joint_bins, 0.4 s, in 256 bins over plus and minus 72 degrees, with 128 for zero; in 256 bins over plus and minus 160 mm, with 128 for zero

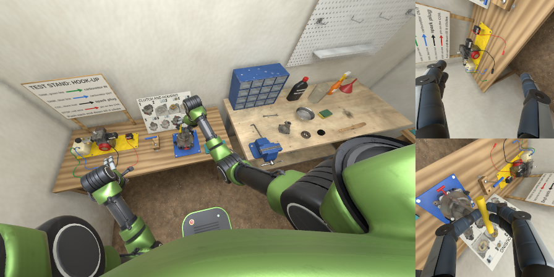R joints -19 28 83 1 -110 -48, 632 44 1141, 26 61 -75, 29 69 66, 8, tips 0 -13 144, 12 10 145, -12 13 146. L joints 26 -15 134 0 -109 0, 426 385 1147, 69 33 -65, -58 -28 -76, 126, tips 0 75 145, 12 -74 147, -12 -74 147. Torso joints 842. Base. Head -12 58. Camera 101 -13 1834, 52 -11 -85, -21 -98 0

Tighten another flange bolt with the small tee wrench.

130 130 124 128 130 113 0 128 126 130 128 129 129 128 130 130 128 128 128 128 128 128 255 128 128 128 128 128 128 128 128 128 128 128 128 128 128 128
